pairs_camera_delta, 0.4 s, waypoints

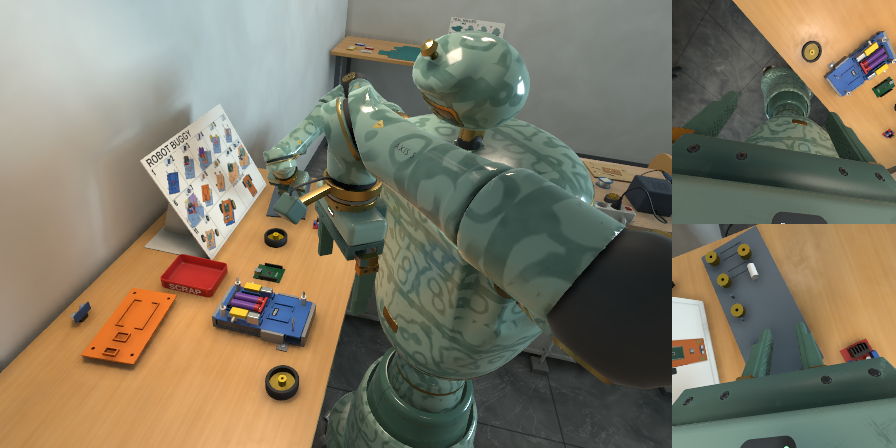R -125 -97 1271, 10 35 93, 95 23 -19, 30. L 7 68 563, -9 81 57, -37 -56 74, 110. Base. Camera 728, 9 -81 -57

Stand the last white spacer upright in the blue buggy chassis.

R: position x=+0 y=-44 z=+104 rotation rx=+9.9 ry=-9.0 rz=-8.2 | L: position x=+0 y=+0 z=+0 | base forward=+0 left=+0 turn_left=+0.0
